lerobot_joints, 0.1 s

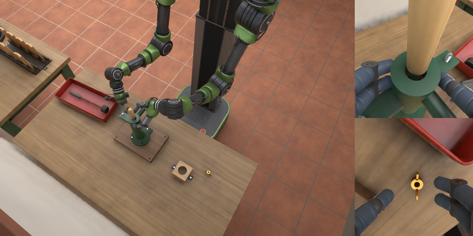R joints 12 2 102 -146 82 -56, 516 -248 864, 0 0 -100, -69 -73 0, 50, tips 0 -34 146, 12 33 147, -12 33 147. L joints -14 15 105 58 -90 60, 611 -57 1066, 61 -52 -60, -65 -76 1, 48, tips 0 34 145, 12 -31 145, -12 -32 146. Torso joints 672. Base. Camera 930 396 2101, -37 -25 -89, -54 84 -1
{"right_j1.pos": 11.6, "right_j2.pos": 2.1, "right_j3.pos": 102.2, "right_j4.pos": -146.3, "right_j5.pos": 82.0, "right_j6.pos": -56.2, "right_grip.pos": 39, "right_thumb_x.pos": 0.0, "right_thumb_y.pos": -33.8, "right_thumb_z.pos": 145.8, "right_index_x.pos": 11.5, "right_index_y.pos": 32.8, "right_index_z.pos": 146.9, "right_middle_x.pos": -11.5, "right_middle_y.pos": 33.0, "right_middle_z.pos": 146.6, "left_j1.pos": -13.7, "left_j2.pos": 15.4, "left_j3.pos": 104.6, "left_j4.pos": 58.5, "left_j5.pos": -90.2, "left_j6.pos": 59.7, "left_grip.pos": 38, "left_thumb_x.pos": 0.0, "left_thumb_y.pos": 34.2, "left_thumb_z.pos": 145.1, "left_index_x.pos": 11.5, "left_index_y.pos": -30.6, "left_index_z.pos": 145.5, "left_middle_x.pos": -11.5, "left_middle_y.pos": -32.1, "left_middle_z.pos": 146.1, "t1.pos": 671.6, "forward.pos": 0.0, "left.pos": 0.0, "turn_left.pos": 0.0}

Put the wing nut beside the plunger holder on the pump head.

{"right_j1.pos": 11.6, "right_j2.pos": 2.1, "right_j3.pos": 102.2, "right_j4.pos": -146.4, "right_j5.pos": 82.0, "right_j6.pos": -56.2, "right_grip.pos": 40, "right_thumb_x.pos": 0.0, "right_thumb_y.pos": -33.7, "right_thumb_z.pos": 145.9, "right_index_x.pos": 11.5, "right_index_y.pos": 32.9, "right_index_z.pos": 146.9, "right_middle_x.pos": -11.5, "right_middle_y.pos": 33.1, "right_middle_z.pos": 146.5, "left_j1.pos": -13.6, "left_j2.pos": 15.2, "left_j3.pos": 104.4, "left_j4.pos": 58.7, "left_j5.pos": -90.2, "left_j6.pos": 59.6, "left_grip.pos": 34, "left_thumb_x.pos": 0.0, "left_thumb_y.pos": 35.2, "left_thumb_z.pos": 145.1, "left_index_x.pos": 11.5, "left_index_y.pos": -31.6, "left_index_z.pos": 145.5, "left_middle_x.pos": -11.5, "left_middle_y.pos": -33.1, "left_middle_z.pos": 146.1, "t1.pos": 671.7, "forward.pos": 0.1, "left.pos": -0.1, "turn_left.pos": 0.0}
